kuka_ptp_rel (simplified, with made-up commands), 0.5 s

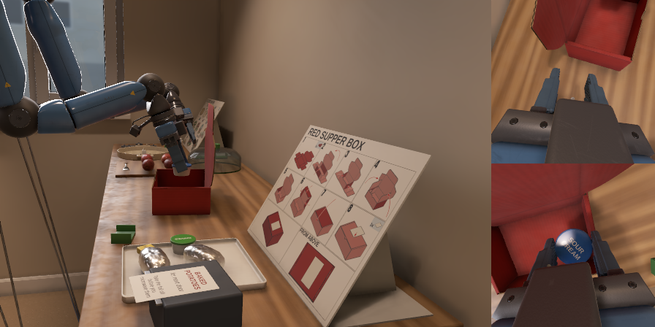R joints -22 7 103 -10 -90 25, 523 -74 132, 37 -3 -93, -7 -100 1, 53. L joints 22 11 93 46 -98 -95, 537 225 156, 28 -65 -70, -96 -20 -20, 40. Torso joints 818. Base. Camera 527 -1199 359, 15 97 -19, 99 -14 4

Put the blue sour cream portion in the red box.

R: PTP_REL {A1 -6.52, A2 8.28, A3 -22.70, A4 -1.13, A5 13.59, A6 5.68}
R: GRIP(50.2)
L: PTP_REL {A1 -0.11, A2 -0.02, A3 0.06, A4 -0.06, A5 0.04, A6 0.09}
